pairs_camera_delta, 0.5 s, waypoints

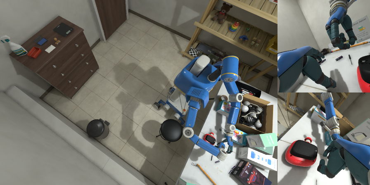R 788 540 1364, -3 34 94, 83 -52 21, 5, tips 17 33 106, 18 61 108, 6 43 74. L 881 574 1384, -31 82 47, -13 -53 84, 85, tips 15 3 124, 21 -97 125, 4 -97 125. Base. Camera 1531, 2 -38 -92

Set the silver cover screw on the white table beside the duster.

R: position x=+9 y=-30 z=+27 rotation rx=-2.1 ry=-5.0 rz=-13.9 grip=-1 thumb thumb_x=+0 thumb_y=+1 thumb_z=+0 index index_x=+0 index_y=+0 index_z=+0 middle middle_x=+0 middle_y=+0 middle_z=+0 | L: position x=+0 y=+0 z=+0 rotation rx=+0.0 ry=+0.0 rz=+0.0 | base forward=+0 left=+0 turn_left=+0.0
